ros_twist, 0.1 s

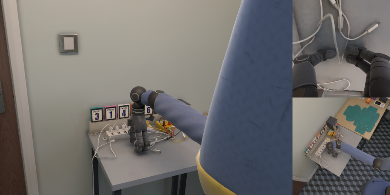R 813 -363 4, -1 1 -100, -95 31 1, 27, tips 0 -25 158, 15 24 160, -15 24 160. Base. Camera 47 349 602, 67 -67 -31, -70 -72 4

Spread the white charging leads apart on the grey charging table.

twist: {linear: {x: 0.000, y: 0.005, z: 0.000}, angular: {x: -0.03, y: -0.04, z: 0.00}}
gripper: {position: 0.019}
thumb: {thumb_x: 0.000, thumb_y: 0.000, thumb_z: 0.000}
index: {index_x: 0.000, index_y: -0.015, index_z: 0.000}
middle: {middle_x: 0.000, middle_y: -0.015, middle_z: 0.000}
cmd_vel: {linear: {x: 0.000, y: 0.000}, angular: {z: 0.00}}
